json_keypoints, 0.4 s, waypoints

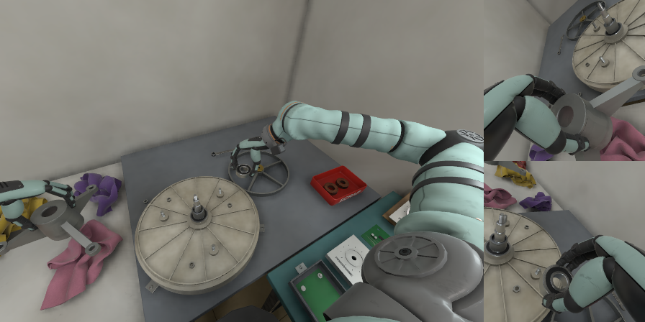R 432 -247 181, -13 25 -96, 90 44 0, 39, tips 12 12 104, 20 63 105, 5 65 105. L 492 185 192, 0 0 -100, -50 87 0, 52, tips 13 -6 104, 20 -71 106, 5 -71 105. Base. Head -30 38. Camera 116 -43 560, 62 -39 -68, -49 -87 5
{"right": {"points": [447.6, -277.2, 296.2, 405.8, -259.8, 181.2, 459.1, -233.9, 181.0], "thumb": [11.6, 11.9, 104.4], "index": [20.5, 62.7, 105.3], "middle": [4.6, 64.7, 105.1]}, "left": {"points": [492.4, 185.2, 312.2, 474.2, 216.4, 192.2, 510.2, 153.9, 192.2], "thumb": [13.1, -6.3, 104.4], "index": [20.0, -71.1, 105.7], "middle": [5.4, -70.8, 105.3]}, "base": [0.0, 0.0, 0.000], "head": [-0.517, 0.666]}

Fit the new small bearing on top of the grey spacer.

{"right": {"points": [442.3, -131.5, 299.1, 404.8, -115.6, 184.0, 441.3, -90.2, 184.3], "thumb": [12.6, 31.9, 100.5], "index": [19.0, 52.5, 103.4], "middle": [4.6, 54.8, 102.8]}, "left": {"points": [492.1, 186.5, 313.3, 477.6, 211.2, 193.3, 506.2, 161.4, 193.4], "thumb": [15.6, -45.2, 94.4], "index": [18.7, -51.4, 103.4], "middle": [5.3, -51.7, 100.3]}, "base": [0.0, 0.1, 0.000], "head": [-0.519, 0.665]}
